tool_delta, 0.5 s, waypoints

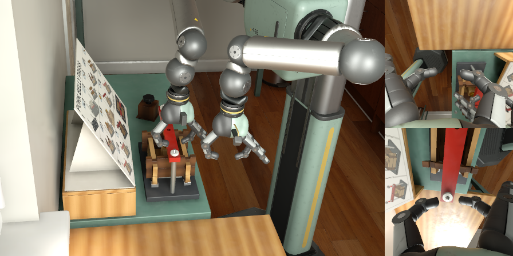R 3 891 1269, -2 100 0, 93 2 36, 35, tips 0 -28 129, 23 99 132, 0 26 131, -23 96 135. L 142 856 1165, 0 100 0, -100 0 -7, 41, tips 0 30 129, 23 -102 129, 0 -29 131, -23 -100 131. Base. Camera 1078, 3 55 84, 100 -6 0

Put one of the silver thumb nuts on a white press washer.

R563495489500500501501t500499500i500504497m500500500r500504496 L500501500500500500501t500500500i500500500m500500500r500497497 B500500500
